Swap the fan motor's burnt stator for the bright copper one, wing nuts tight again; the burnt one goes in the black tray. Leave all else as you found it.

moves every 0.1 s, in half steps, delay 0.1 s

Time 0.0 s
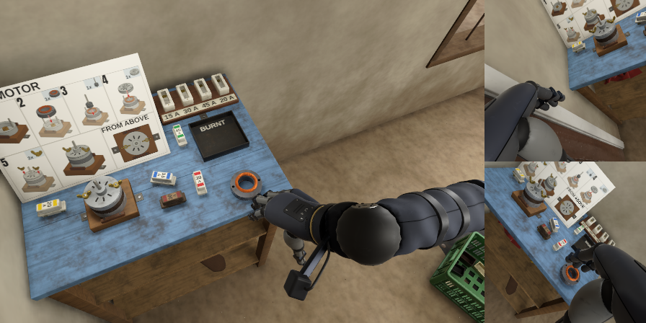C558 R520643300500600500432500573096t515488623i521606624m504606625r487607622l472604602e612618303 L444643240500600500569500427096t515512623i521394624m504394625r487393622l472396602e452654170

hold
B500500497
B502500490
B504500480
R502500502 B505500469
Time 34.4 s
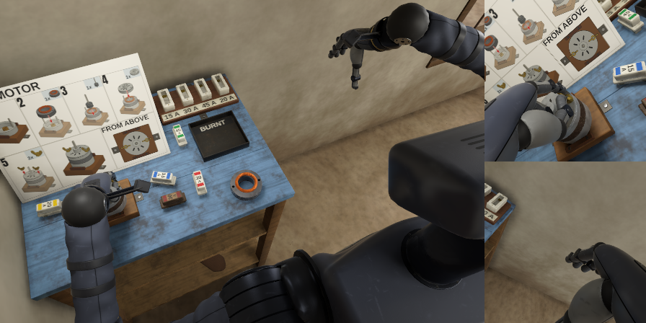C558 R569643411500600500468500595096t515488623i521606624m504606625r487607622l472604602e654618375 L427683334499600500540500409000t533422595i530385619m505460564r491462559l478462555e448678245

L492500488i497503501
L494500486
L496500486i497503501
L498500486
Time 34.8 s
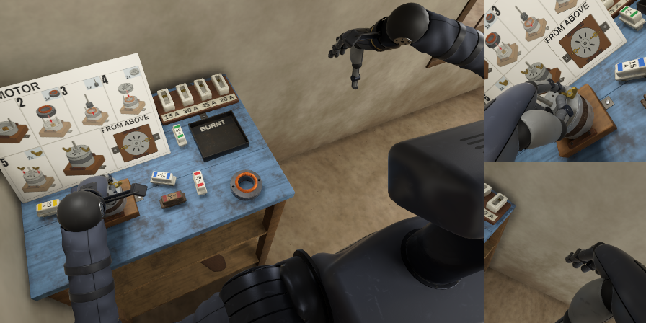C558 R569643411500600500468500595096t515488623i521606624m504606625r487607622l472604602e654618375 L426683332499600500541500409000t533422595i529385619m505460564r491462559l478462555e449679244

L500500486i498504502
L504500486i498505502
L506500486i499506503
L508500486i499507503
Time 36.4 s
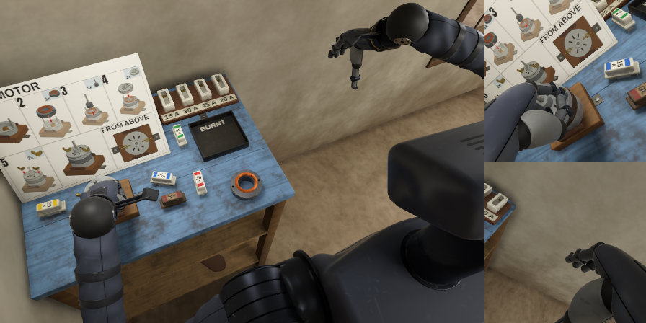C558 R569643411500600500468500595096t515488623i521606624m504606625r487607622l472604602e654618375 L432683329500600500542500409000t533422595i528395623m505460564r491462559l478462555e450680242

L502498512i502498499
L500500512i501496498
L496500512i501495498
L496500512i501492498
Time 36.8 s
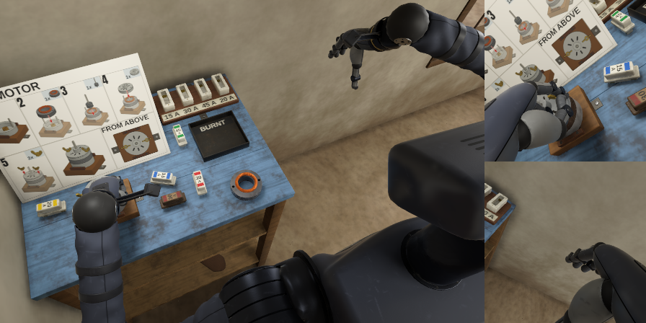C558 R569643411500600500468500595096t515488623i521606624m504606625r487607622l472604602e654618375 L433683332499600499541500409000t533422595i530397623m505460564r491462559l478462555e449679244

L494500512i501490497
L490500510i500491497
L488498508
L488498506i499493497
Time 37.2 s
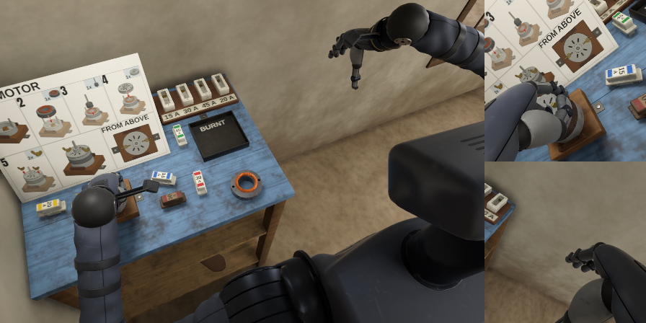C558 R569643411500600500468500595096t515488623i521606624m504606625r487607622l472604602e654618375 L432683334500600499541500409000t533422595i530392622m505460564r491462559l478462555e448679245

L488500504
L486500500i498494498
L486500496
L486500494i497498499
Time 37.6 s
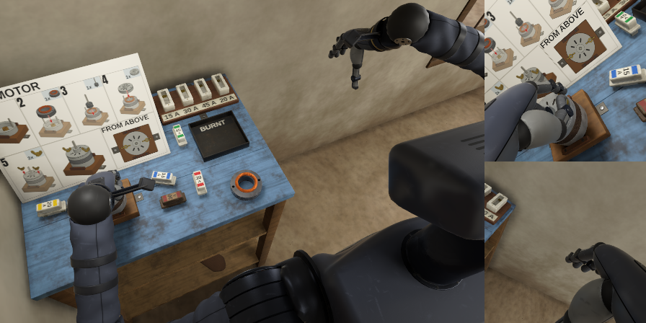C558 R569643411500600500468500595096t515488623i521606624m504606625r487607622l472604602e654618375 L430683335500600499541500409000t533422595i531387620m505460564r491462559l478462555e447678246

L488500494
L488500492i496500500
L490500490
L492500488i496501501
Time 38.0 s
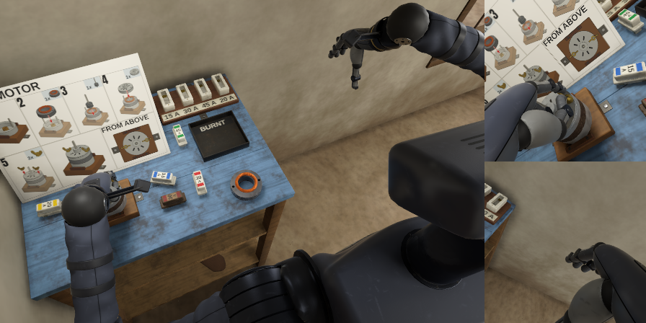C558 R569643411500600500468500595096t515488623i521606624m504606625r487607622l472604602e654618375 L427683334499600500540500409000t533422595i530386619m505460564r491462559l478462555e447678245

L492500488i496502501
L494500486i497505502
L496500486i497506502
L500502484
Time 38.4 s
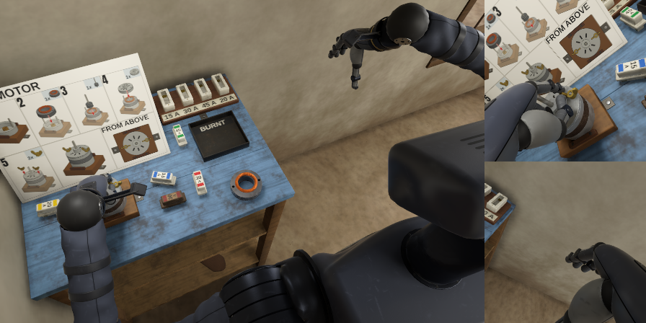C558 R569643411500600500468500595096t515488623i521606624m504606625r487607622l472604602e654618375 L426683332499600500541500409000t533422595i528385619m505460564r491462559l478462555e448678244

L500502484i498506502
L504500486i499506502
L508500488i500506502
L510500490i501505502
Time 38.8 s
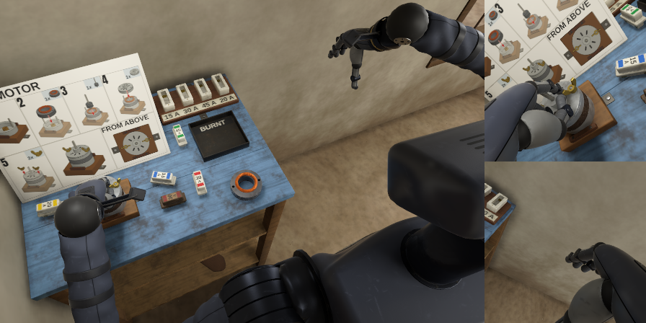C558 R569643411500600500468500595096t515488623i521606624m504606625r487607622l472604602e654618375 L426683329499600500541500409000t533422595i527388620m505460564r491462559l478462555e450679242

L510500490i501506502
L510500492i501506502
L512500498i502506502
L514500500
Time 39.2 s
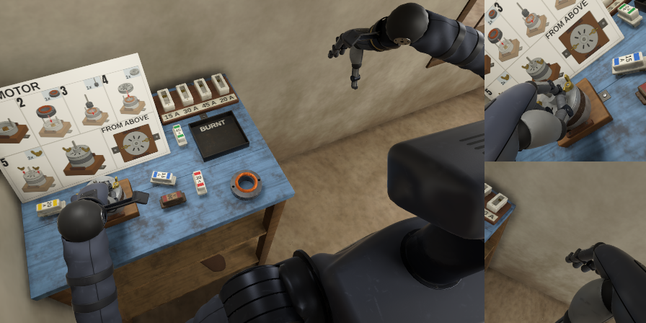C558 R569643411500600500468500595096t515488623i521606624m504606625r487607622l472604602e654618375 L428683327500600500542500409000t533422595i526392621m505460564r491462559l478462555e451680241

L514500502i503501501
L512500504
L510500508i503498500
L510500510
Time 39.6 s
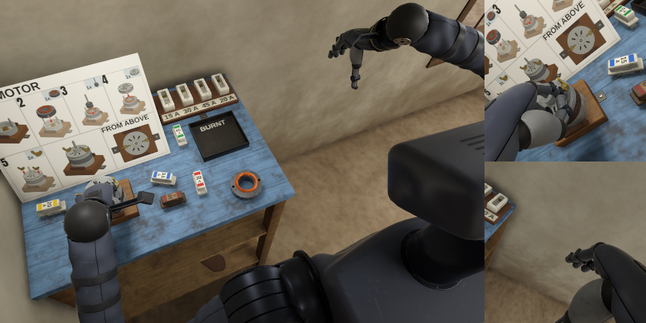C558 R569643411500600500468500595096t515488623i521606624m504606625r487607622l472604602e654618375 L430683327499600500542500409000t533422595i527395623m505460564r491462559l478462555e451681241

L510500510
L508500510i503496498
L504498512i503496498
L502498512i503497499
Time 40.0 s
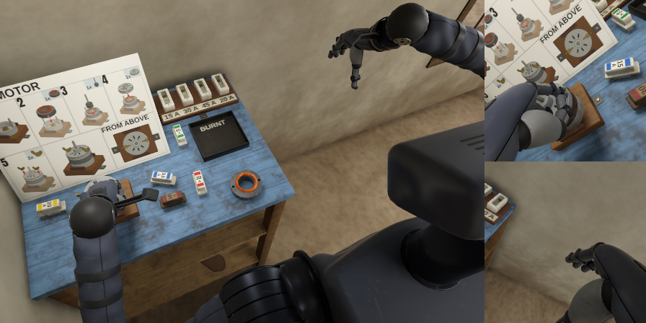C558 R569643411500600500468500595096t515488623i521606624m504606625r487607622l472604602e654618375 L432683329500600500542500409000t533422595i528394623m505460564r491462559l478462555e450680242

L502498512i502495498
L502500512i502494498
L498500512
L496500512i502493497
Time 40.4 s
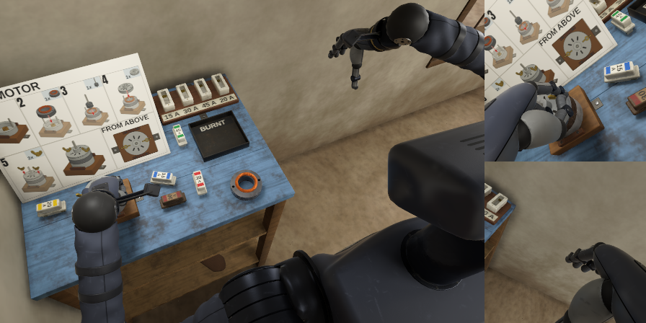C558 R569643410500600500468500595096t515488623i521606624m504606625r487607622l472604602e654618375 L433683331499600499541500409000t533422595i529394623m505460564r491462559l478462555e449679244

L494500514i501494497
L492500512i500493497
L490498508i499493498
L488498504
